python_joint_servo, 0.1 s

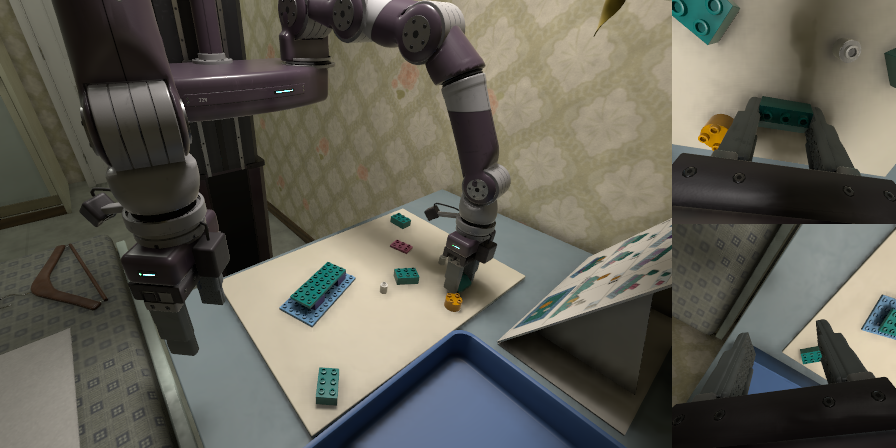R joints 7 51 13 91 0 25 -55, 487 -240 972, 0 0 -100, -74 67 0, 64. L joints 8 93 -5 65 0 27 -8, 533 256 807, 1 0 -100, -2 100 0, 47. Torso joints 867. Base. Camera 793 -272 1269, -68 51 -53, 60 80 1
right.servo_j([0.122, 0.896, 0.221, 1.593, 0.006, 0.428, -0.959])
right.gripper.move(0.064)
left.servo_j([0.142, 1.615, -0.090, 1.139, 0.007, 0.469, -0.132])
left.gripper.move(0.047)
torso.move(0.867)
base.move(0.000, 0.000, 0.000)

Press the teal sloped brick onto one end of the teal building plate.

left.servo_j([0.141, 1.598, -0.084, 1.161, 0.012, 0.456, -0.122])
left.gripper.move(0.037)
